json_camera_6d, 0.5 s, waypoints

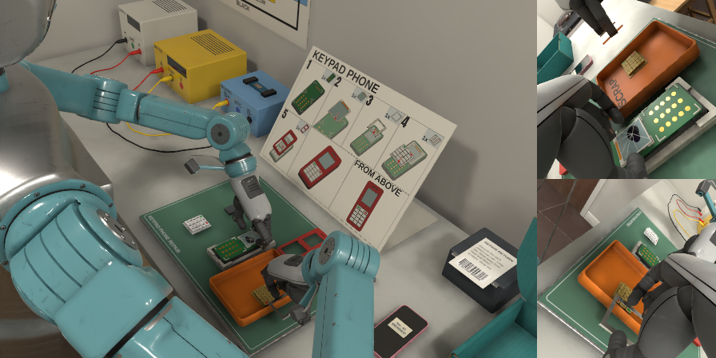R 28 218 907, -3 79 61, -59 -51 62, 22, tips 16 21 107, 17 71 108, 6 45 63. L -35 119 1073, -4 78 62, -60 -52 61, 26, tips 16 -19 106, 16 -75 107, 6 -44 74. Base. Camera 789, 4 -79 -62
{"right": {"position": [0.028, 0.218, 0.907], "rotation": [-0.804, 0.344, -0.485, -0.594, -0.511, 0.622], "gripper": 0.022, "thumb": [0.016, 0.021, 0.107], "index": [0.017, 0.071, 0.108], "middle": [0.006, 0.045, 0.063]}, "left": {"position": [-0.035, 0.119, 1.073], "rotation": [-0.799, 0.348, -0.490, -0.600, -0.515, 0.612], "gripper": 0.026, "thumb": [0.016, -0.019, 0.106], "index": [0.016, -0.075, 0.107], "middle": [0.006, -0.044, 0.074]}, "base": [0.000, 0.000, 0.000]}

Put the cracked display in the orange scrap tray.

{"right": {"position": [0.028, 0.218, 0.907], "rotation": [-0.804, 0.344, -0.485, -0.594, -0.511, 0.622], "gripper": 0.007, "thumb": [0.016, 0.030, 0.104], "index": [0.018, 0.060, 0.104], "middle": [0.006, 0.045, 0.063]}, "left": {"position": [-0.035, 0.124, 1.076], "rotation": [-0.799, 0.349, -0.490, -0.600, -0.515, 0.612], "gripper": 0.017, "thumb": [0.016, -0.022, 0.106], "index": [0.018, -0.067, 0.107], "middle": [0.006, -0.044, 0.075]}, "base": [0.000, 0.000, 0.000]}
